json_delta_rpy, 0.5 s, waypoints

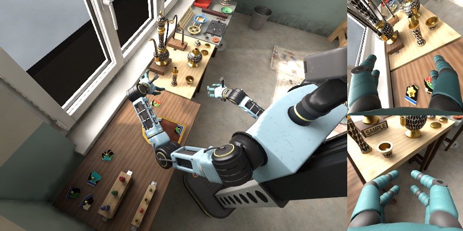R 451 -168 69, 77 -15 -62, -20 -98 -2, 23, tips 19 -20 131, 19 20 131, -19 20 131, -19 -20 131. L 637 143 155, 47 -68 -56, -86 -21 -47, 112, tips 19 66 131, 19 -66 131, -19 -66 131, -19 66 131. Base. Camera 99 456 869, 37 -34 -87, -60 -80 6

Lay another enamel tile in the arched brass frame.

{"right": {"thumb": {"thumb_x": 0.0, "thumb_y": -0.5, "thumb_z": 0.0}, "index": {"index_x": 0.0, "index_y": -0.7, "index_z": 0.0}, "middle": {"middle_x": 0.0, "middle_y": 0.2, "middle_z": 0.0}, "ring": {"ring_x": 0.0, "ring_y": -0.1, "ring_z": -0.1}}, "left": {"position": {"x": -35.7, "y": 11.3, "z": -2.1}, "rotation": {"roll": -10.7, "pitch": 26.1, "yaw": -1.4}, "index": {"index_x": 0.0, "index_y": -0.1, "index_z": 0.0}, "middle": {"middle_x": 0.0, "middle_y": -0.1, "middle_z": -0.1}}}
